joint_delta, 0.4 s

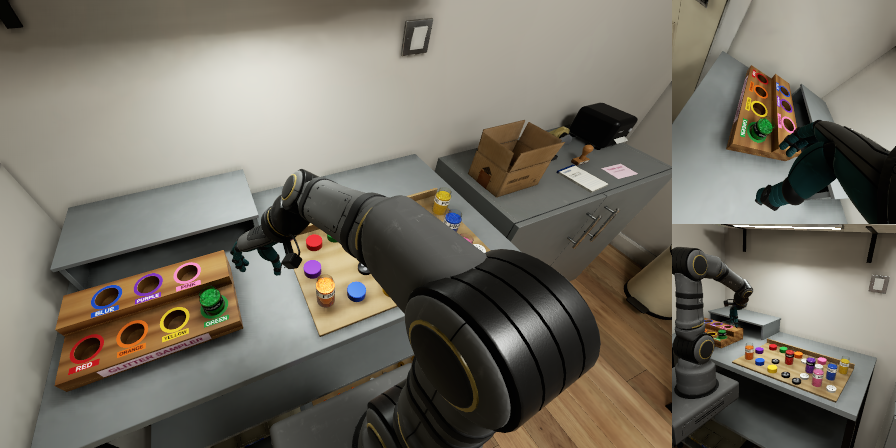R joints -6 -7 1 123 40 46 -74, 401 129 1004, 0 0 -100, 54 84 0, 55, tips 13 5 105, 18 73 106, 3 73 106. Torso joints 510. Base. Camera 14 128 1485, 65 -27 -71, -38 -93 0

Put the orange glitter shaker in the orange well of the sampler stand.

R585483362581525572271501t500500500i500500500m500500500 B500500500
